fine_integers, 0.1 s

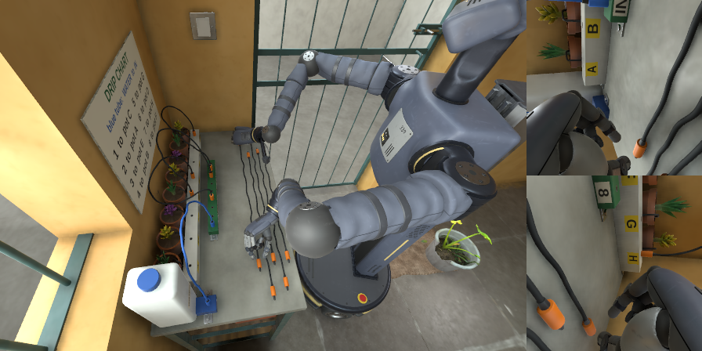R 626 -222 43, 24 -69 -68, 95 30 3, 9, tips 15 30 124, 15 64 125, 7 44 74, -10 40 66, -21 39 59. L 459 290 42, -21 70 -69, -96 -28 1, 9, tips 15 -30 124, 16 -64 126, 6 -44 74, -10 -40 66, -21 -39 60. Base. Camera 445 585 751, 5 -66 -75, -99 -14 6
62580,-22237,4296,14314,19176,-5884,897,1530,2975,12447,1509,6360,12547,671,4385,7415,-957,4010,6571,-2138,3870,5933,45938,29005,4181,-20132,15120,8744,855,1482,-3009,12440,1551,-6368,12573,647,-4361,7427,-1007,-3988,6589,-2110,-3872,5964,0,0,0

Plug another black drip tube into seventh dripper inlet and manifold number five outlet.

62583,-22378,3760,13595,19178,-6341,908,1543,3001,12459,1480,6388,12544,666,4354,7379,-962,4006,6563,-2090,3881,5893,45837,29020,3762,-19724,14791,9211,847,1495,-2989,12456,1506,-6379,12566,643,-4362,7395,-1012,-4035,6560,-2078,-3864,5972,11,0,1
